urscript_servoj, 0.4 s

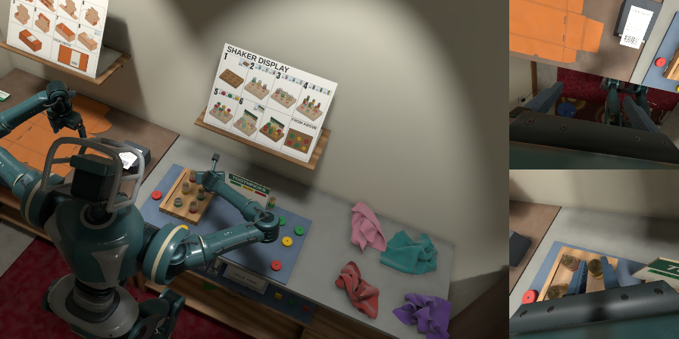R joints 90 46 -105 112 -133 45 58, 542 -109 123, 62 34 -71, 48 -88 0, 25. L joints 110 79 -79 117 -71 115 -137, 332 361 302, 0 0 -100, 0 -100 0, 110. Torso joints 332. Base. Camera -507 -572 1566, 62 16 -77, 39 -91 12
servoj([1.5774, 0.8046, -1.8335, 1.9555, -2.3284, 0.7804, 1.0098]) # right
rq_move(197) # right
servoj([1.9140, 1.3824, -1.3712, 2.0487, -1.2434, 2.0086, -2.3943]) # left
rq_move(0) # left
set_torso([0.332])
set_base([0.000, 0.000, 0.0000])

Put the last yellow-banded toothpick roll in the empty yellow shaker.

servoj([1.5582, 0.8028, -1.8335, 1.9483, -2.3488, 0.7737, 1.0155]) # right
rq_move(211) # right
